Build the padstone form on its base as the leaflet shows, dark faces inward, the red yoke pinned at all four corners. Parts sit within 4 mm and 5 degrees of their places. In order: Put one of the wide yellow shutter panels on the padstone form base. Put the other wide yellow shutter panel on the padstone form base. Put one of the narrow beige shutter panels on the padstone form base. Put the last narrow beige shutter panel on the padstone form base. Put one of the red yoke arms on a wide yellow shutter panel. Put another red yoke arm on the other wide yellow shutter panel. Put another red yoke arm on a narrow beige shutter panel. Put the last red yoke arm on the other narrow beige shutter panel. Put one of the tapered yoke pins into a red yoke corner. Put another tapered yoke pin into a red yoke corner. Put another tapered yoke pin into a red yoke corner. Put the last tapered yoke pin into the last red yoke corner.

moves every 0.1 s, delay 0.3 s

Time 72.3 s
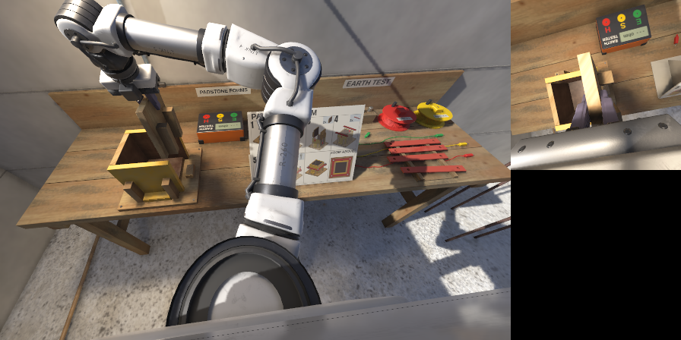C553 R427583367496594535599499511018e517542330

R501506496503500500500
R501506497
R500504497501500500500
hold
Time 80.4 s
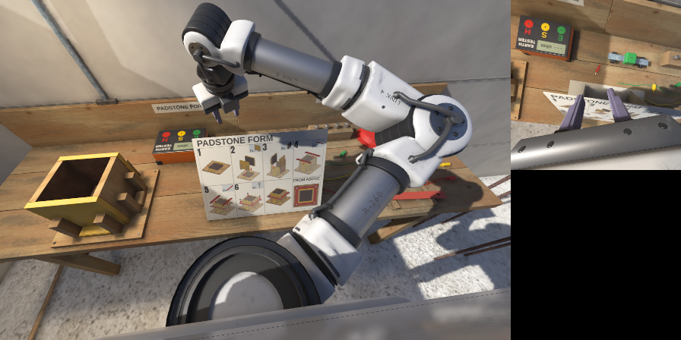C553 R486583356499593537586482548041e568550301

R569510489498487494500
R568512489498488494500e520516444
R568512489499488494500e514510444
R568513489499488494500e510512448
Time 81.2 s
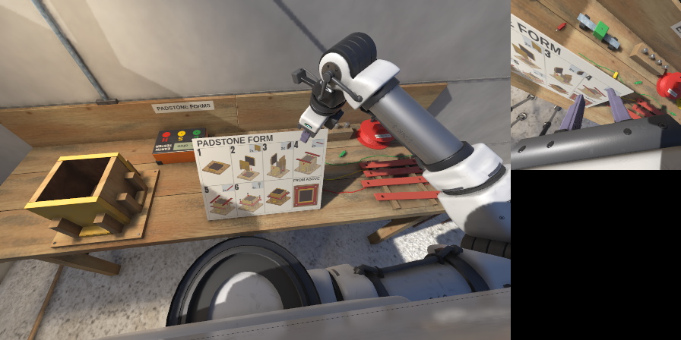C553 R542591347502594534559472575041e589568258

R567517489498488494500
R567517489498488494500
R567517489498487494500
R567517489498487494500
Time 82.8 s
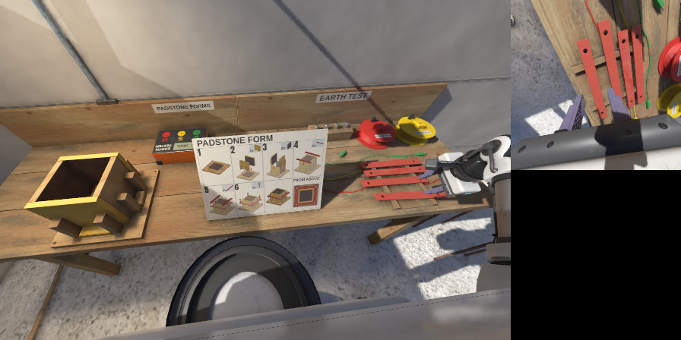C553 R641632330508596527495474596041e589589238

hold
hold
hold
R503506503
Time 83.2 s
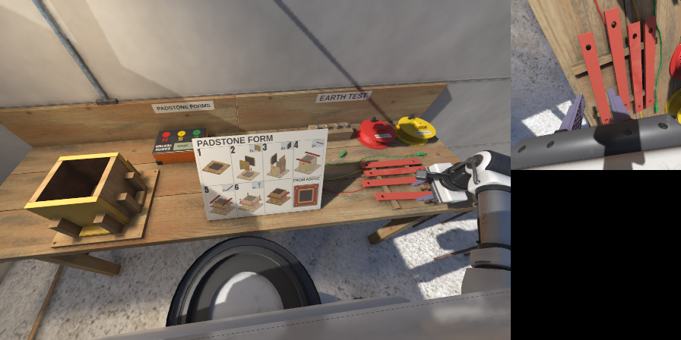C553 R642641330509596527495473596041e588593238

R508513506
R512521509
R514526510
R514530510
R513529509
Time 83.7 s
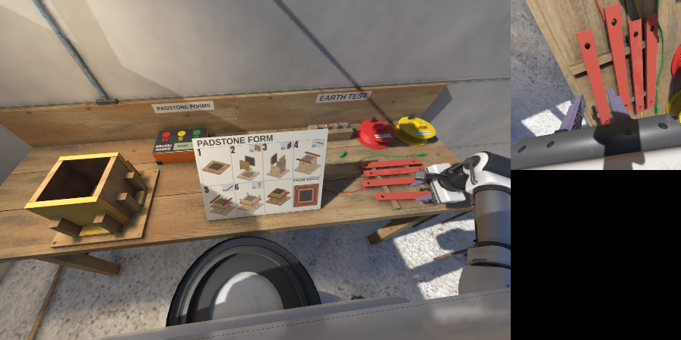C553 R643644332509596527495473596041e588594240

R510523507
R506516505
R503508503
hold
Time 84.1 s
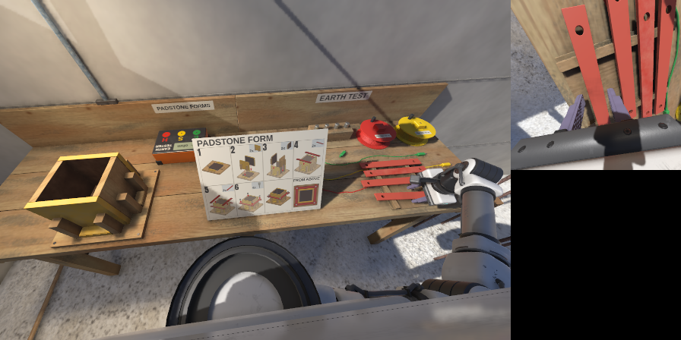C553 R649655336509596527495473596041e588597248

hold
R500500500500500500460
hold
hold
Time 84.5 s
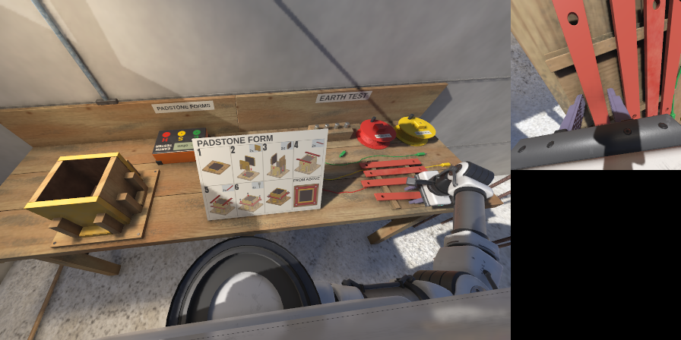C553 R650659337509596527495473596041e587599251

hold
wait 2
R500498500
R500490500
R499478500
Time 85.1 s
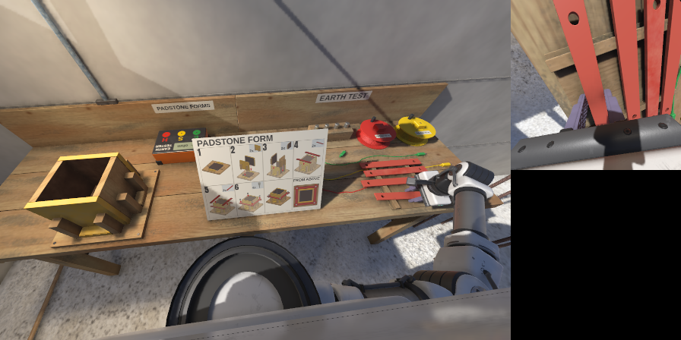C553 R650659337509596527495473596030e587599251

R495460501e503486494
R489445501e504481491
R476437503
R461438504
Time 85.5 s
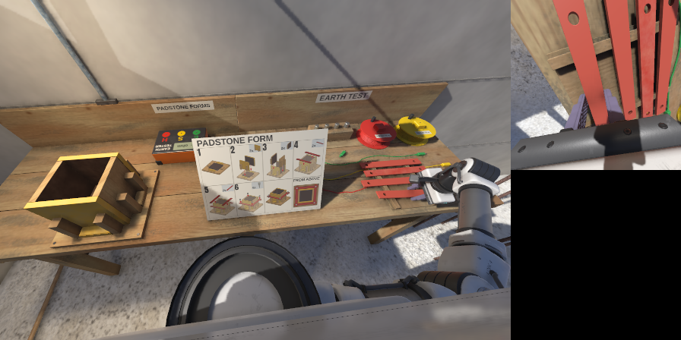C553 R649652337509596527495473596030e588596250

R445448505500499500500
R435458506
R428470506500499501500
R425475506
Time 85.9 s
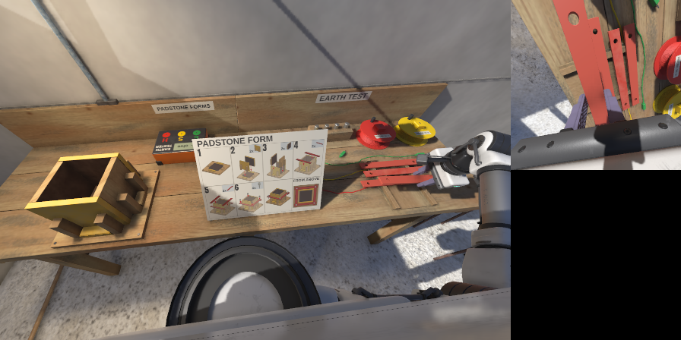C553 R638630338510596527495473596030e589589245

R423478506500499501500e500497496
R423478507
R423479507500499501500
R423478507
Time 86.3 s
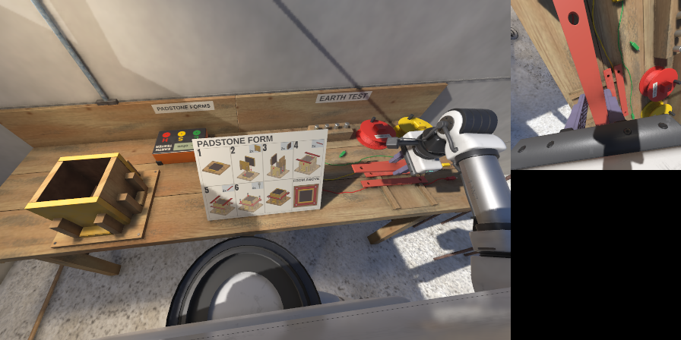C553 R609618340509596527494473596030e589585238

R423478506500499501500
R423478506e501484531
R423478507
R423478507500499501500
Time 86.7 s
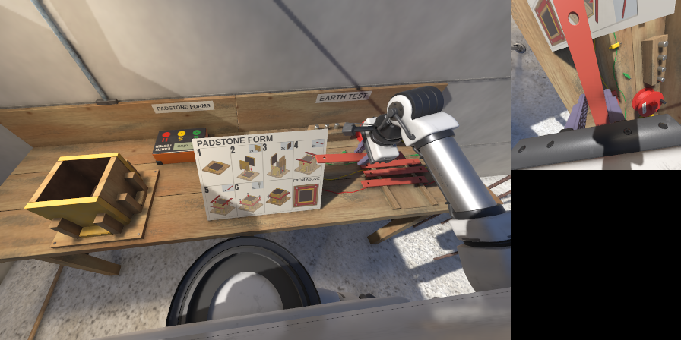C553 R578609343509596528494473596030e590581241

R422478506
R422478505e490458545
R421480503e484453547
R421482500500499500500
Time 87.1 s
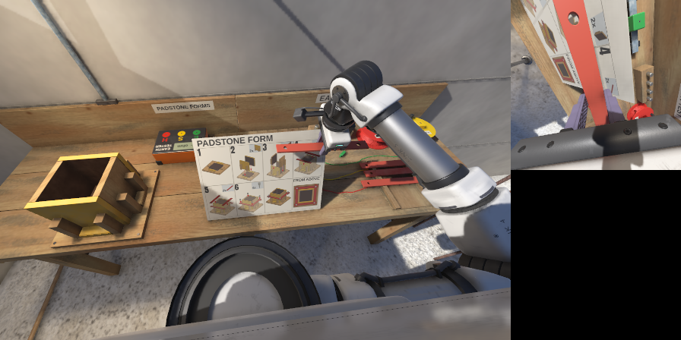C553 R547600345509596528493473596030e590573255

R420485497
R421487494
R421490490501499501500e462476557
R421492487e456481558
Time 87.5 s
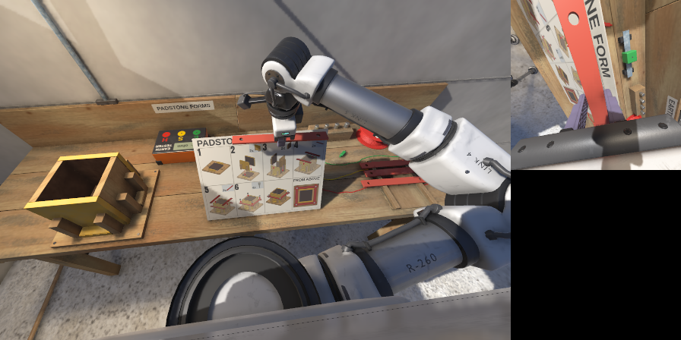C553 R515592345509596528492473596030e584556275

R421494483500498501500
R422497481
R423499477e436481546
R424502474e431491545
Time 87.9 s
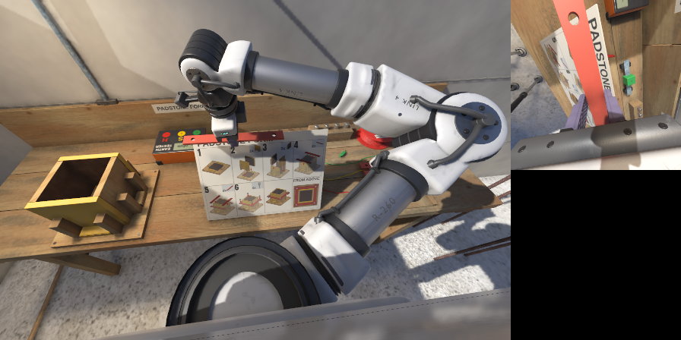C553 R483589341509595529492472596030e568545298

R425505472e426503544
R427507470500499501500e423502534
R428508468e421496523
R429508467e418505519
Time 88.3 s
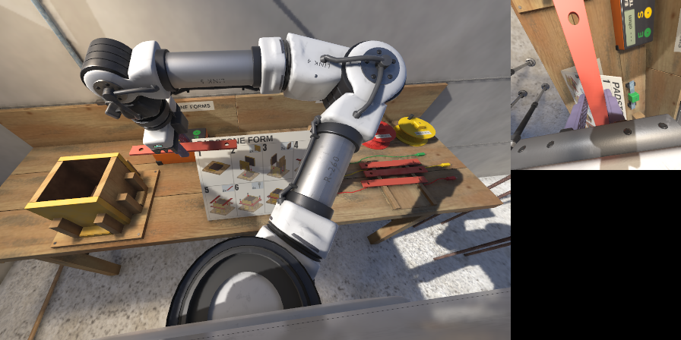C553 R453590331508596528491472596030e542538318

R428509467e416511513
R428510468e419509503
R429509468500499501500
R430508467
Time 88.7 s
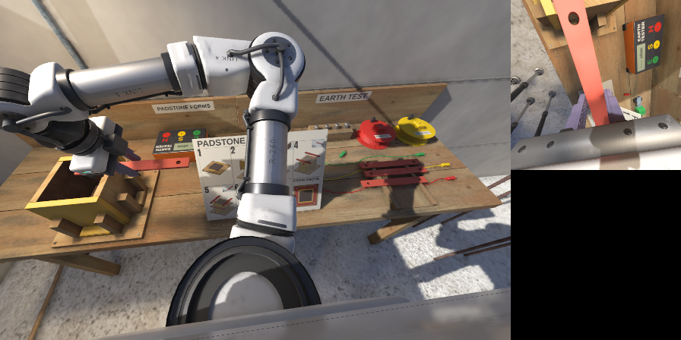C553 R423594318508596529490472596030e509538329

R430511467
R431517469
R439531473500499501500
R451544480
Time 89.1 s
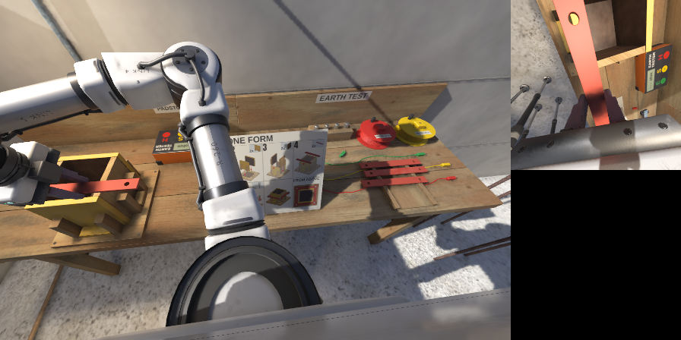C553 R394598305507596529490472595030e476541327

R471553491
R489552501e487523499
R499541506e497515503
R500526507500500500500
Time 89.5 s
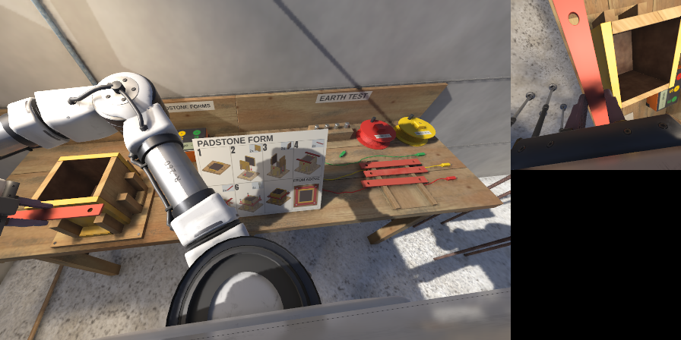C553 R371612294507596529489472595030e450548318

R500512504
hold
hold
hold
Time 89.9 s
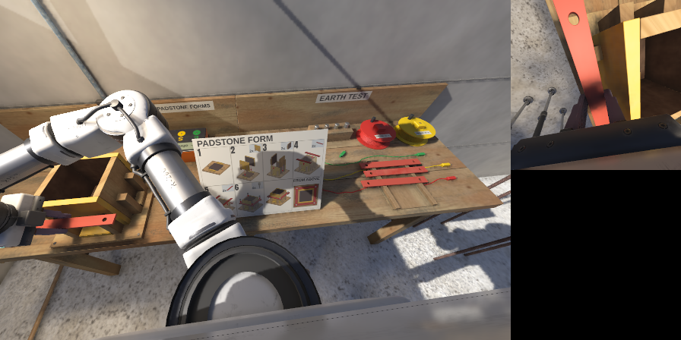C553 R370628296507595529489472595030e447556318

R500503503
R500509506
R501512508
R501512507
R500509504
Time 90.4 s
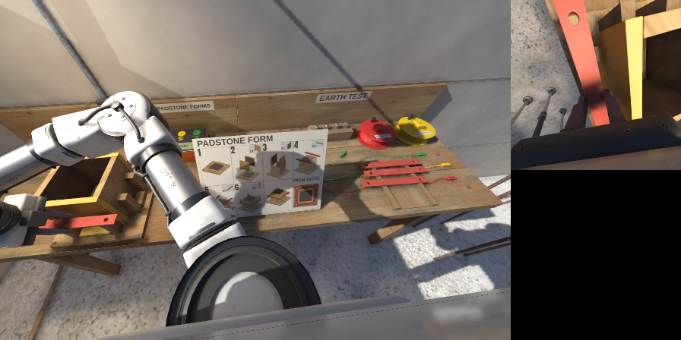C553 R370629297507596529489472595030e447557319

R500507502
hold
hold
hold
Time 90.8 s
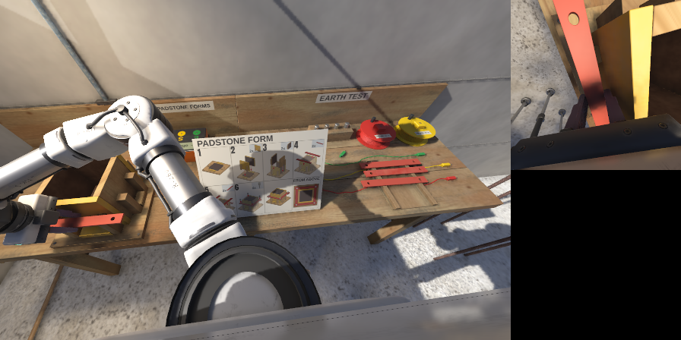C553 R370634299507596529489472595030e447559319

R500501501500500500510
R500501501500500500505
hold
hold
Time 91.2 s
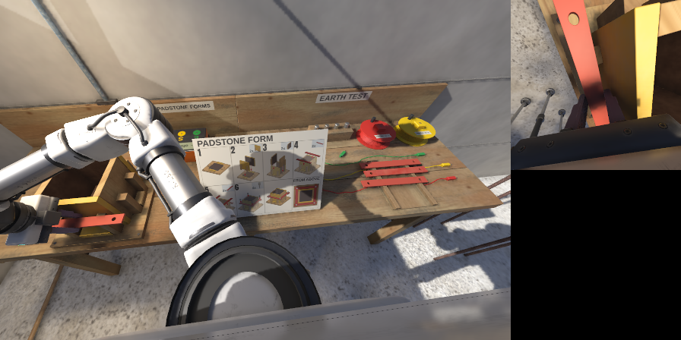C553 R370635299507596529489472595030e447560319

R500499502
R500496501
R501493501
R501489500
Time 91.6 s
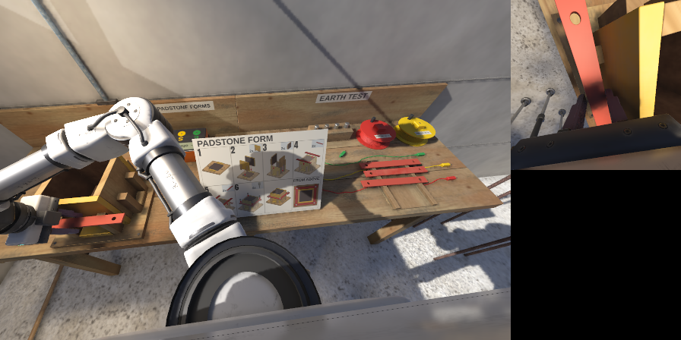C553 R370635299507596528489472595034e447560319

R501489495
R501492485
R502497476
R503501470
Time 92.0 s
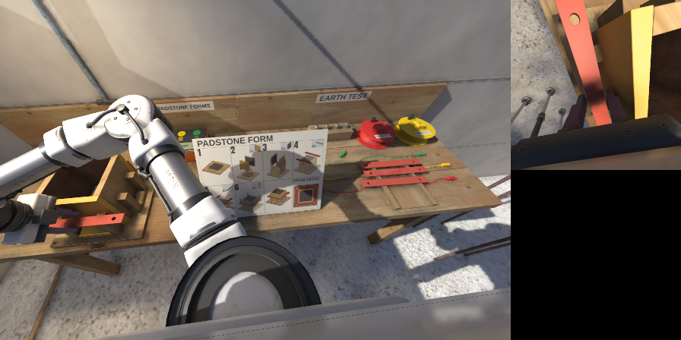C553 R370632299507596528489473596035e447559319

R503505475
R502511488
R500514499
R500513504
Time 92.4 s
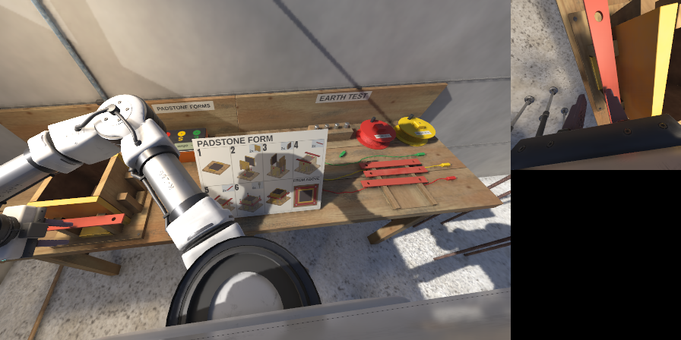C553 R371631289507596529489472595035e445557317

R499509505
R499504507
R499501508
R500500508
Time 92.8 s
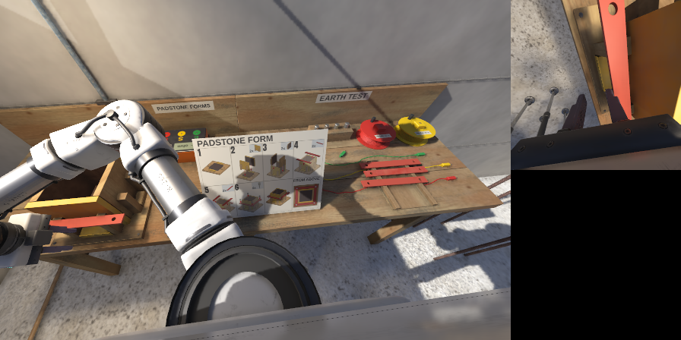C553 R372636288507596529489472595035e444560317

R500500505
hold
hold
hold
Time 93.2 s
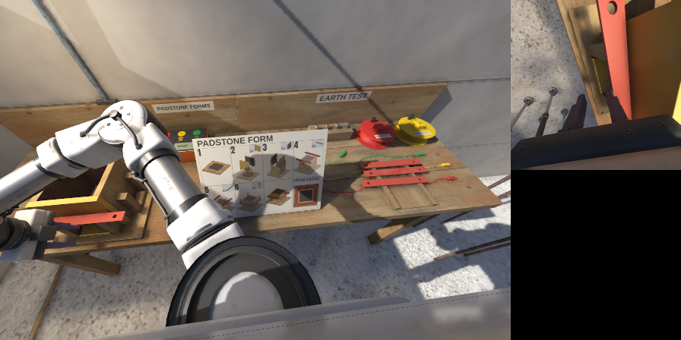C553 R371637291507596529489472595035e444560317

R500491496500500500506
R501480492
R504463491
R510453496
R529453511
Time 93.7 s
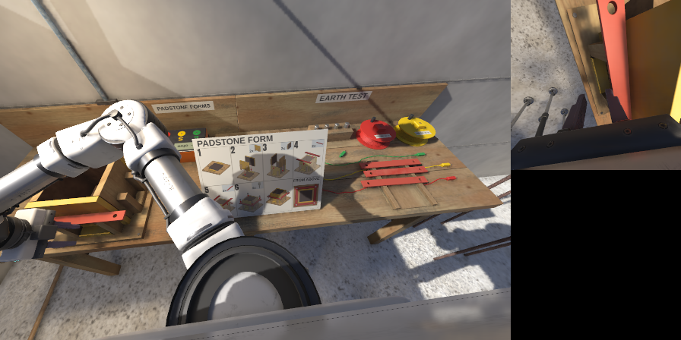C553 R371636291507596529489472595035e444560317

R549461525500500499500
R562469534
R565474536
R566478536
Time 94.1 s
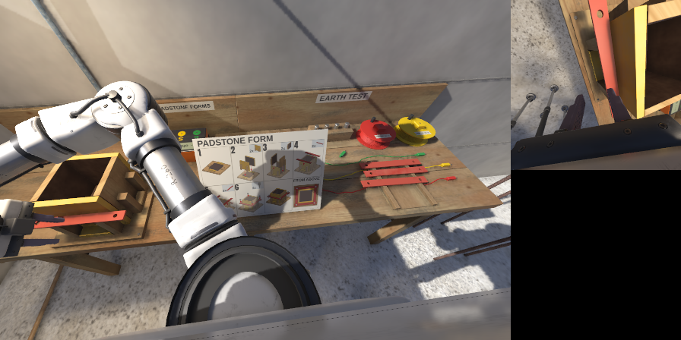C553 R377619290506596529489472595041e450550319

R567479536500501499500e576490514
R567479536
R567479536
R567479536
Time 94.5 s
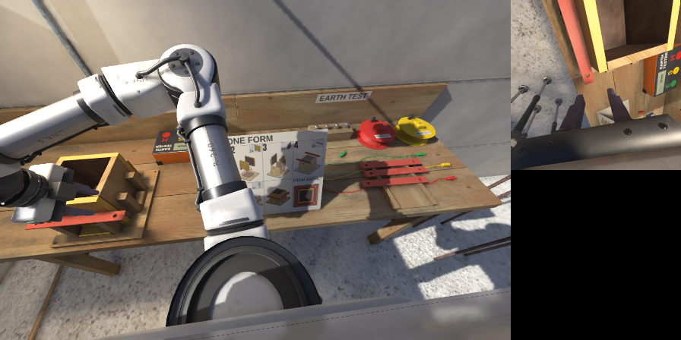C553 R402607304507596529489472595041e479541328

R568480536
R569482534e578508482
R570483532e575513477
R571485530500501498500e572516472
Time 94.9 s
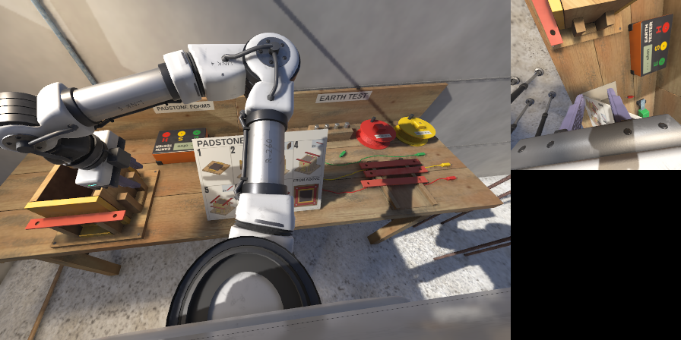C553 R429598319507595529489472595041e512539329

R573488528
R575491525e566517457
R576493522e562507446
R576496519e555508442
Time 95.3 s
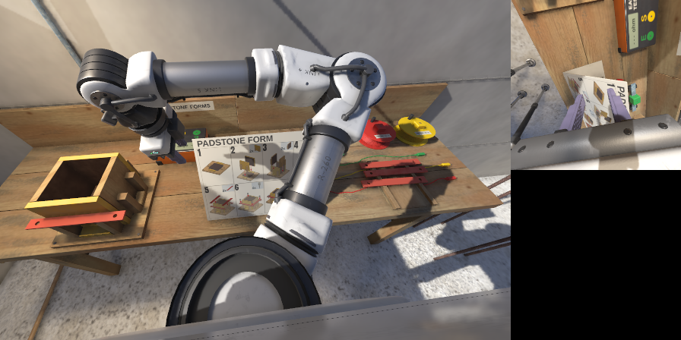C553 R458591332508595529489472595041e543543320

R576498516e547503436
R577501513e540510437
R578503511500501499500e534518442
R578507507
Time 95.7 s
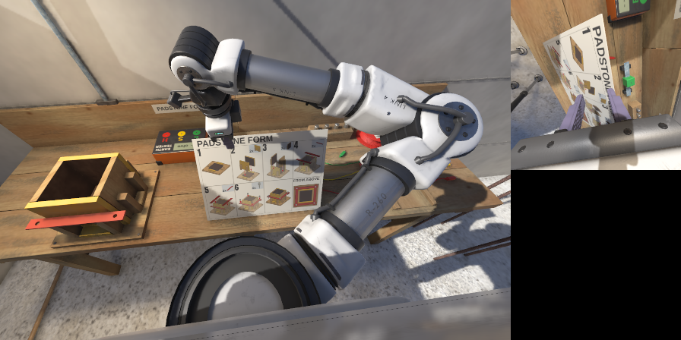C553 R489588341509595529489472596041e569548299

R578509505
R578510503
R577511501
R577512501
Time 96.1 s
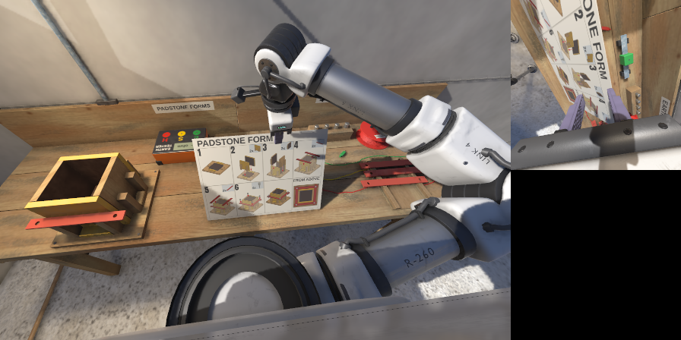C553 R521589346509595528490473596041e584556275

R577513501
R577512501500501499500
R577512501
R577512501
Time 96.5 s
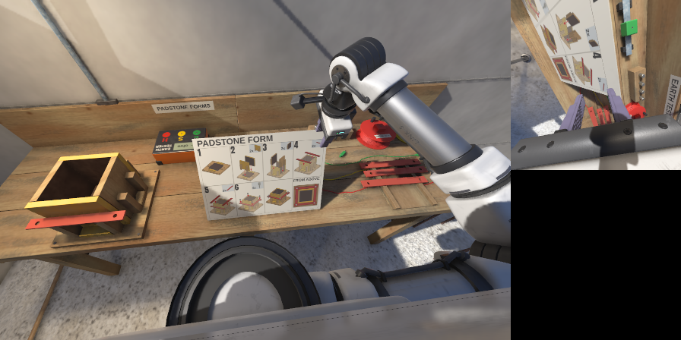C553 R552594347509595528490473596041e589566255

R577513501500500499500
R576513502
R576515502
R572524502501501498500
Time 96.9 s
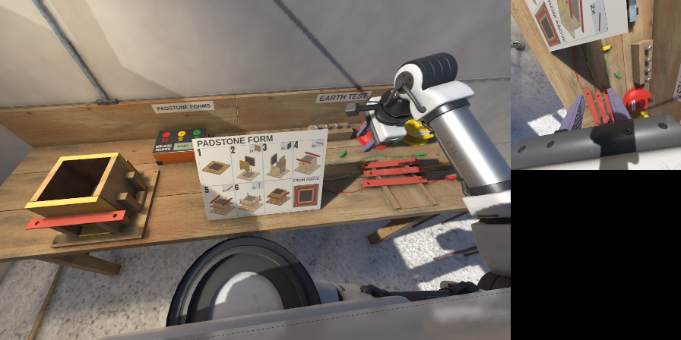C553 R584599347510596528491473596041e590572246

R566535502
R552551502
R538562502
R521564502e498533506
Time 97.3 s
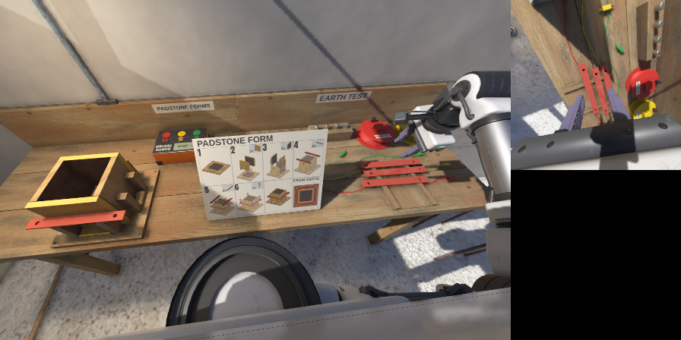C553 R616606347510595528491473596041e590575246

R508558502
R500543502
R500528501
R500513501
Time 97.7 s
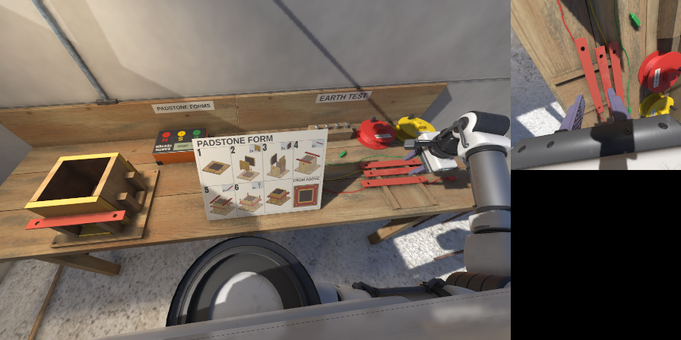C553 R633628347511595528491473596041e590586248

hold
hold
R499500500499500500500
hold
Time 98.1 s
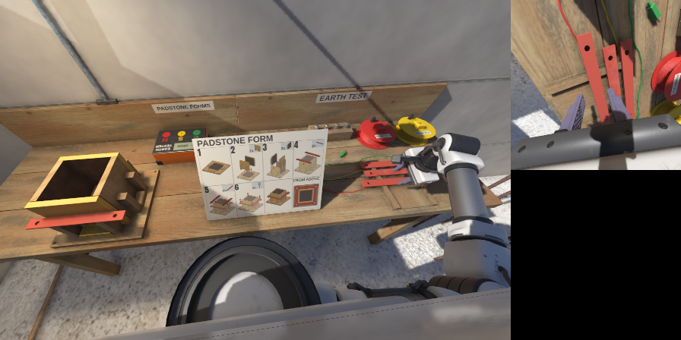C553 R633642347511595528490473596041e589593248

hold
R503506502
R507513505
R511522508
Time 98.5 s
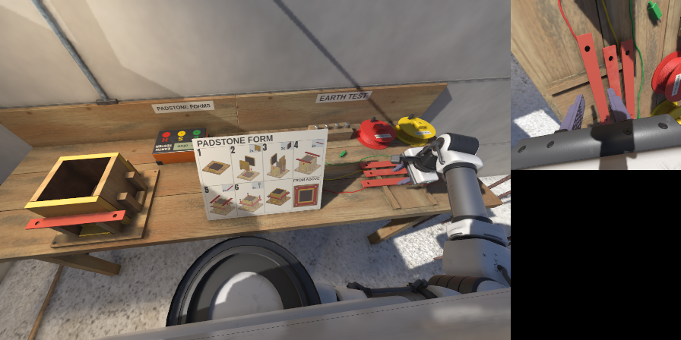C553 R633642347512595528490473596041e589593249

R514527510
R516529509
R515527509
R512521507
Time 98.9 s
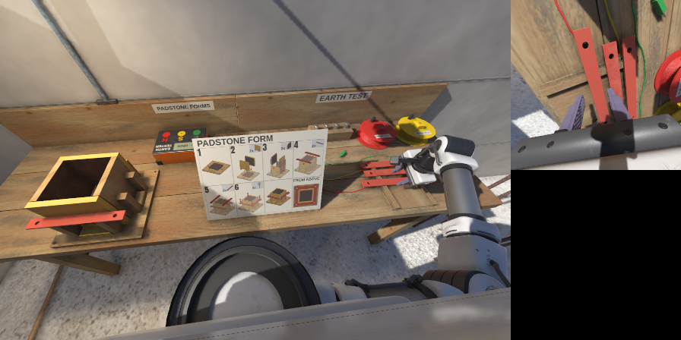C553 R636647349511595527490474596041e588594252

R508515505
R504508502
hold
hold
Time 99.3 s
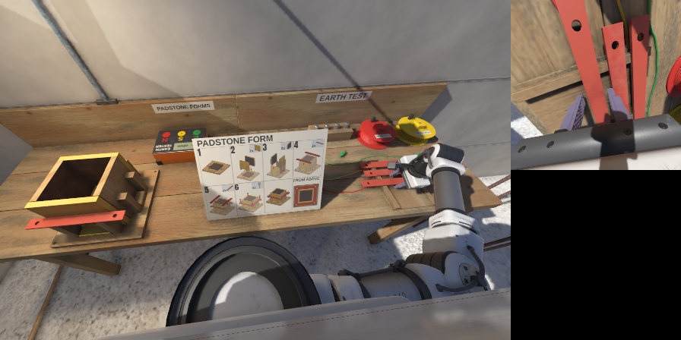C553 R641658353511596527490474596041e587598260

R500501501501500500460
hold
hold
hold
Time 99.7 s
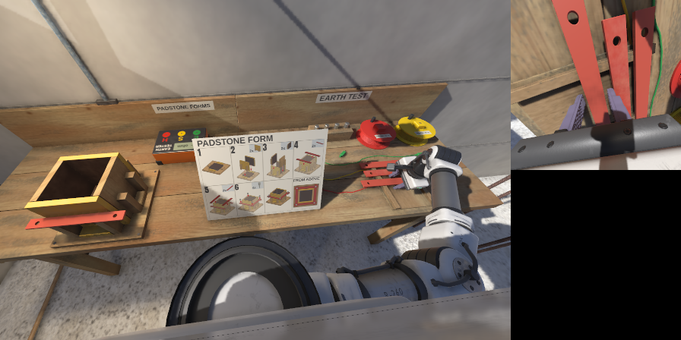C553 R642659353511595527490474596041e587598261

hold
R500500500
R500496500
R500489500
